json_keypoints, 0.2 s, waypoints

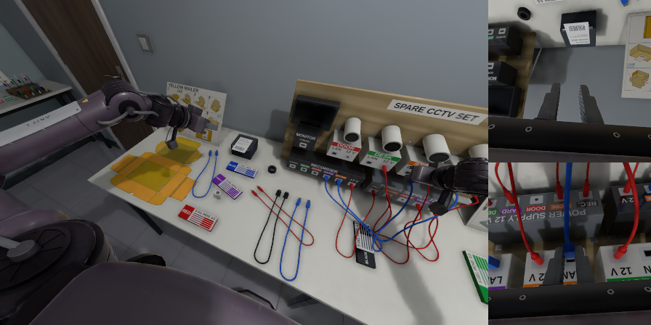R 682 -351 210, 65 0 -76, 1 100 0, 14. L 554 353 313, 76 -21 -62, 26 97 0, 25. Base. Head 24 46. Camera 129 33 658, 63 28 -72, 41 -91 0
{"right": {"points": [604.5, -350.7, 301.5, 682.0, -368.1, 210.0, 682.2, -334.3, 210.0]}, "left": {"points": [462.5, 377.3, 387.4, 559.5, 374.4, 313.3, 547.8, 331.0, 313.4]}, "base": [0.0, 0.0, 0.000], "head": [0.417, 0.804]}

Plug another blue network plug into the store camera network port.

{"right": {"points": [611.3, -351.3, 301.5, 689.1, -361.7, 210.1, 689.2, -341.7, 210.1]}, "left": {"points": [462.3, 377.4, 387.5, 559.2, 374.4, 313.4, 547.5, 331.0, 313.5]}, "base": [0.2, 0.1, 0.000]}
